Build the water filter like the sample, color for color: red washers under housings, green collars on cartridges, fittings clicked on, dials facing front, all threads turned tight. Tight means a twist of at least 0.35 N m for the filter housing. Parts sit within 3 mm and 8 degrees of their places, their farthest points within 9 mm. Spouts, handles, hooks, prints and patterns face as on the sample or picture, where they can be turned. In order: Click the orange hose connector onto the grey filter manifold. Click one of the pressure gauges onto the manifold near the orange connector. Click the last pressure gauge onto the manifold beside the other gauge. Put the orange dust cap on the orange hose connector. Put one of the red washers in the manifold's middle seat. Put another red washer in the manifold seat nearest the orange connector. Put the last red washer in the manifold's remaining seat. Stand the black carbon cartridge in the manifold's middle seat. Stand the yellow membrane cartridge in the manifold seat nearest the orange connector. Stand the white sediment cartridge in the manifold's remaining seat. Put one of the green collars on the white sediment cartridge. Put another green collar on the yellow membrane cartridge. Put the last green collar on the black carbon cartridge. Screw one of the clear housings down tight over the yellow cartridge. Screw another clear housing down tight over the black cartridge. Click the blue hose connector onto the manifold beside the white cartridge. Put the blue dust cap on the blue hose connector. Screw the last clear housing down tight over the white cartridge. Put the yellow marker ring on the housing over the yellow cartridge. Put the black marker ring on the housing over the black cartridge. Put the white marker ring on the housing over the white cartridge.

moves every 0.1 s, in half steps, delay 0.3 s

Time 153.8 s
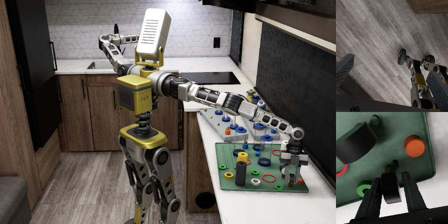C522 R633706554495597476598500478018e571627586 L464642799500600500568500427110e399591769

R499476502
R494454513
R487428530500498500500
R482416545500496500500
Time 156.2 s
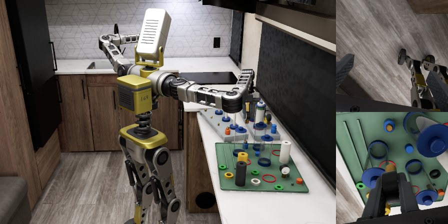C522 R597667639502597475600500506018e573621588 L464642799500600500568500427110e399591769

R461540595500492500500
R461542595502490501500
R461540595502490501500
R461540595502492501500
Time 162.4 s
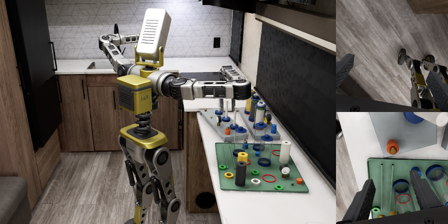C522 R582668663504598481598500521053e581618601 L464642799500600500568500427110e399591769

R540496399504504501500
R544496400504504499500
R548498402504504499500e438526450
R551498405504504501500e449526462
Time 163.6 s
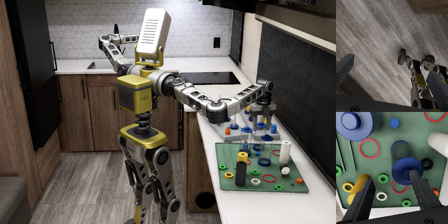C522 R613668600500600494599500512053e552629569 L464642799500600500569500427110e399591769

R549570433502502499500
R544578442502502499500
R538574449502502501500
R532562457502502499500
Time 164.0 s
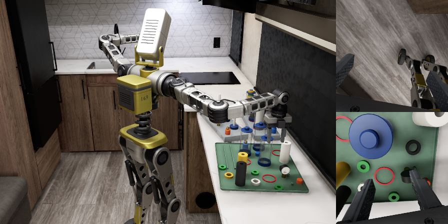C522 R625678583500600498600500510053e554628571 L464642799500600500568500427110e399591769

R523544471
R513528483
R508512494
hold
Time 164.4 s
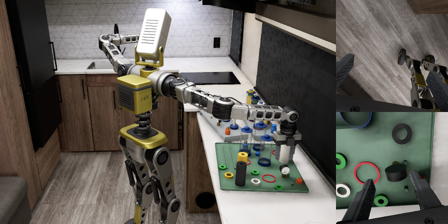C522 R631692574500600500600500508053e559627575 L464642799500600500568500427110e399591769

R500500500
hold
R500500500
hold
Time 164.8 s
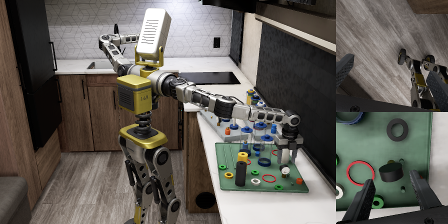C522 R632693573500600500600500509053e561627575 L464642799500600500568500427110e399591769

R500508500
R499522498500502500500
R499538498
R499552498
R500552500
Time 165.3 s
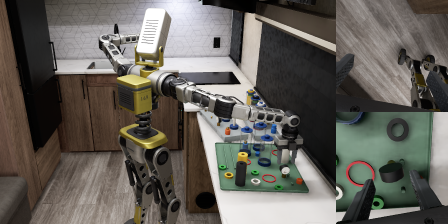C522 R632695573500600499600500508053e561627576 L464642799500600500568500427110e399591769

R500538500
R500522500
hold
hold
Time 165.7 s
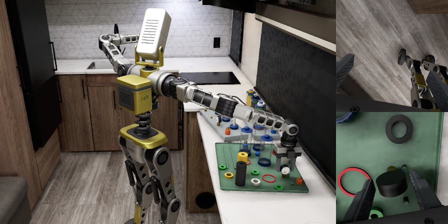C522 R632705572500600499600500508053e564626578 L464642799500600500568500427110e399591769

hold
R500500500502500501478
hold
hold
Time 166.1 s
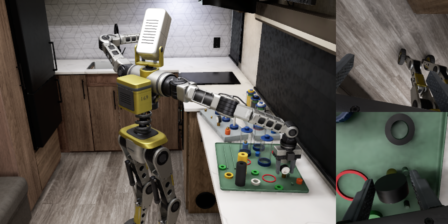C522 R632706572500600499600500508053e564626578 L464642799500600500568500427110e399591769

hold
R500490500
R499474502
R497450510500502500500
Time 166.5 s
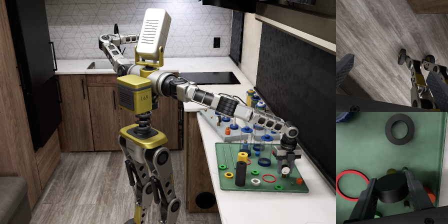C522 R632706572500600500600500508041e564626579 L464642799500600500568500427110e399591769

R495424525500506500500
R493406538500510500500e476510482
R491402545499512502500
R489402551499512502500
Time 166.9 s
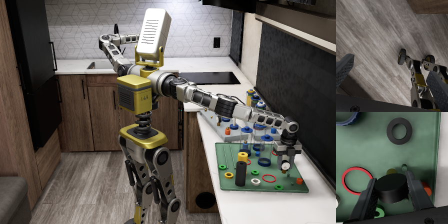C522 R631696575500600500600500506041e560626575 L464642799500600500568500427110e399591769

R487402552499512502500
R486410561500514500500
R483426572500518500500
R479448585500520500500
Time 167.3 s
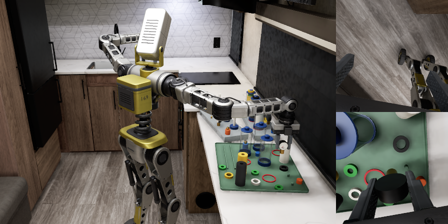C522 R629675585500600500600500497041e558627573 L464642799500600500569500427110e399591769

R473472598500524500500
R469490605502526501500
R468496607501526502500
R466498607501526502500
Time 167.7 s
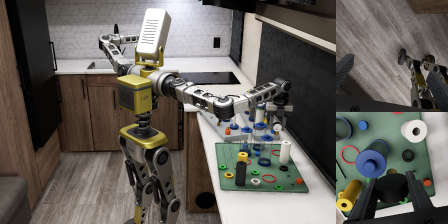C522 R624663603501600499598499482041e560626575 L464642799500600500568500427110e399591769

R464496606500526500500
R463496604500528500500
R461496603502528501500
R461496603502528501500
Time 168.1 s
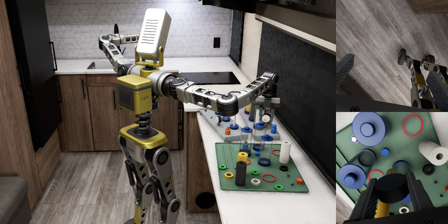C522 R617662626500600499593500463041e565624579 L464642799500600500568500427110e399591769

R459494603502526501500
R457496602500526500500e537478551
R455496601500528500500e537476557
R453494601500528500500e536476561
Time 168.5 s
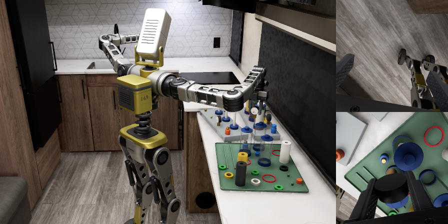C522 R608661648500600500584500446041e573621588 L464642799500600500568500427110e399591769

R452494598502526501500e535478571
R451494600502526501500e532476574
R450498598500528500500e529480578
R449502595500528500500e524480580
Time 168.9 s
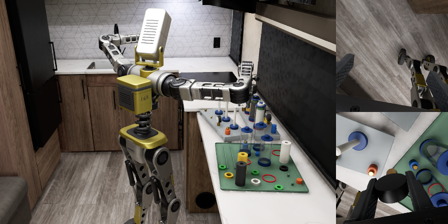C522 R598660670500600499572500430041e580616601 L464642799500600500568500427110e399591769

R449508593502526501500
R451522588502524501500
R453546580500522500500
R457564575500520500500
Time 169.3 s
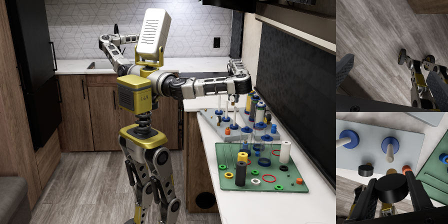C522 R587661691500600500557500418041e586612619 L464642799500600500568500427110e399591769

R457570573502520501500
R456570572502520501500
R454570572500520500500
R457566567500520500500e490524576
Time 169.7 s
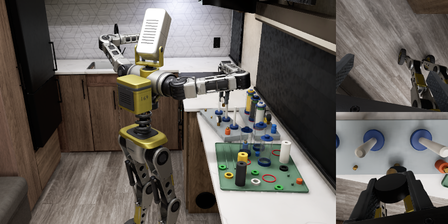C522 R577673707499600500543500410041e588615636 L464642799500600500568500427110e399591769

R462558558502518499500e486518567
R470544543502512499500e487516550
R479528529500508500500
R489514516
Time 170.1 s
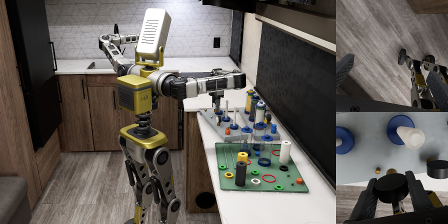C522 R568687722499600500529500404041e586620653 L464642799500600500569500427110e399591769

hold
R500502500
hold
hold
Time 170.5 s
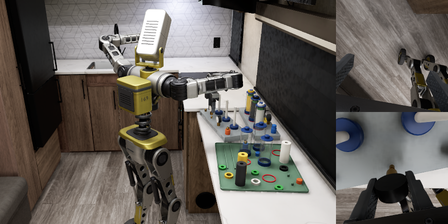C522 R565692726499600500526500403041e584622658 L464642799500600500568500427110e399592769

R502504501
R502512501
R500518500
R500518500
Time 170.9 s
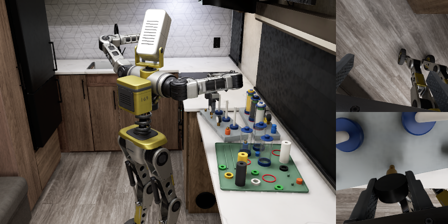C522 R565692726499600500526500403041e584622658 L464642799500600500568500427110e399592769

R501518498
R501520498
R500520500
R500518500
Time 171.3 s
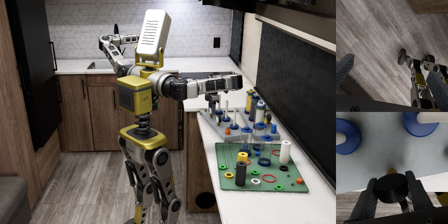C522 R565696726499600500526500403041e584624658 L464642799500600500568500427110e399592769

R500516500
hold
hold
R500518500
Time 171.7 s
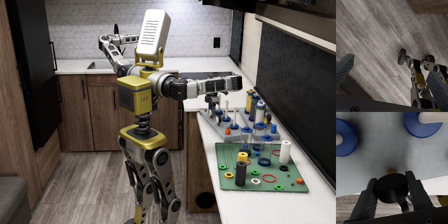C522 R565698726500600500526500403041e584625658 L464642798500600500568500427110e399592769

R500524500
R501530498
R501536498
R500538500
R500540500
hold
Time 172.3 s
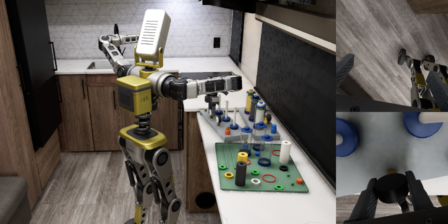C522 R565698726500600500526500403041e584625659 L464642798500600500568500427110e399592769

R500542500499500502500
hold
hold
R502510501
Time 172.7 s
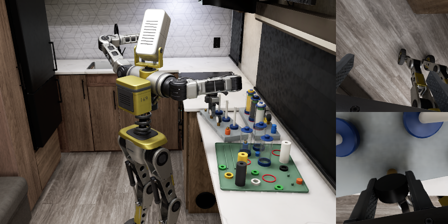C522 R565698726500600501526500403041e584625658 L464642798500600500568500427110e399592769

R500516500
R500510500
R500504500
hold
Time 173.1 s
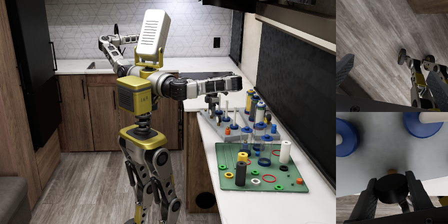C522 R565698726500600501526501403041e584625658 L464642799500600500569500427110e399592769

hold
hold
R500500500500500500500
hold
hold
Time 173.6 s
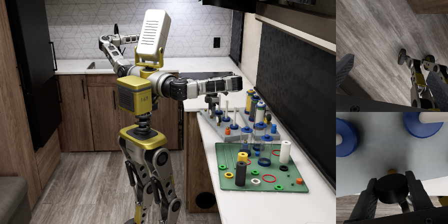C522 R565698726500600501526501403041e584625658 L464642799500600500568500427110e399592769

hold
R500500500500500500513
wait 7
R500496500
R501482498498500501500
R502462494
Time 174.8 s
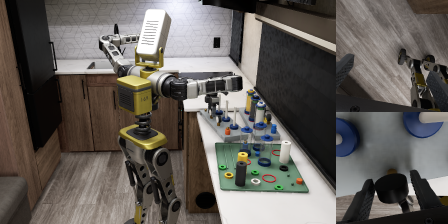C522 R565698726500600501526501403054e584625658 L464642799500600500568500427110e399592769

R503438488500502500500
R509430469501502498500
R520442441501502496500
R526460418502502494500
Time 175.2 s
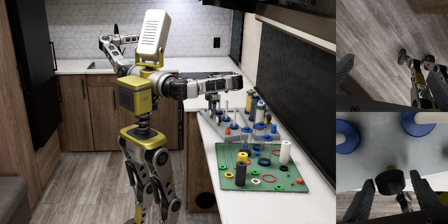C522 R566690724500600500525500403054e585621656 L464642799500600500568500427110e399592769

R530472405502504492500
R532478399500504492500
R533482397500504492500
R532482399500504492500
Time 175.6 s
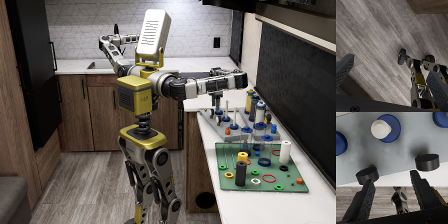C522 R571680708504600502523501403054e588616639 L464642799500600500568500427110e399592769

R532480399500504494500
R532478399500504494500
R535480398500504492500
R537480398500504492500
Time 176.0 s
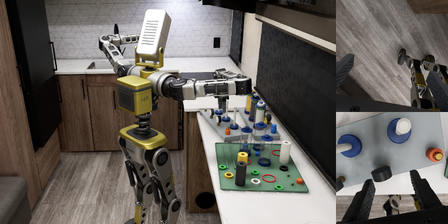C522 R578676687510599503520500402054e585617614 L464642799500600500568500427110e399592769

R537480398500504492500
R538480401500504492500
R540480401500504492500
R544482402500504492500
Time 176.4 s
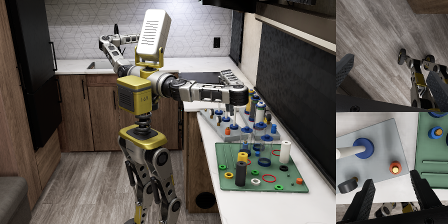C522 R586671665516599503518500402054e575621591 L464642799500600500568500427110e399592769

R548486402500504492500e428536439
R550488402500504492500e435540453
R552492403500504492500
R553496405500504492500
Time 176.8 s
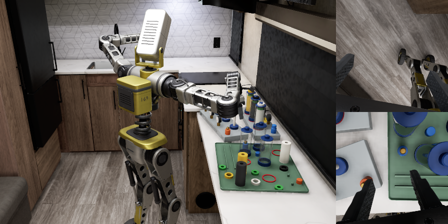C522 R595667643522597504515501401054e559628575 L464642799500600500569500427110e399592769

R555498406500506492500
R557498406500504492500e463520485
R557498406500504492500e470518489
R559498407500504492500e481512494
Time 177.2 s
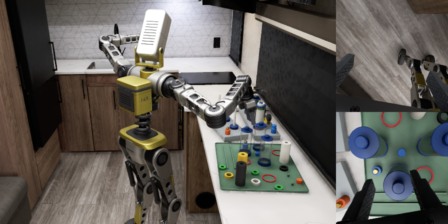C522 R606666623528596504512501401054e547634567 L464642799500600500568500427110e399592769

R561498408498504491500e488508497
R560502409498504491500
R560510411501504490500
R557526415500504492500
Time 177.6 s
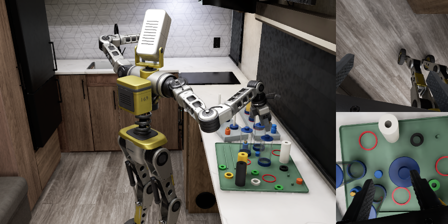C522 R619666602533594503509501400054e542637566 L464642799500600500568500427110e399592769

R553548422500504492500e501508502
R548566431498504491500
R544576438498504493500
R540580441500504494500
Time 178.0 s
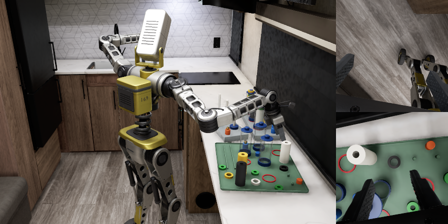C522 R631671584538592503506501400054e542637566 L464642799500600500568500427110e399591769

R540582443500502494500e518508510
R537580444500502494500e523512513
R533570451502502494500
R528554462501502496500
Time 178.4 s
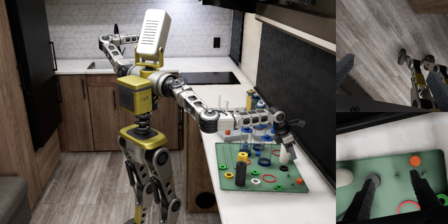C522 R640689570542591502504500400054e545638567 L464642799500600500569500427110e399592769

R520536475499502496500
R513520485
hold
hold
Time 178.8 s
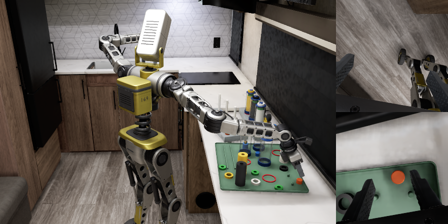C522 R646701562545589502502501400054e550639570 L464642799500600500568500427110e399592769

hold
hold
R500510500500500500481
R498520499
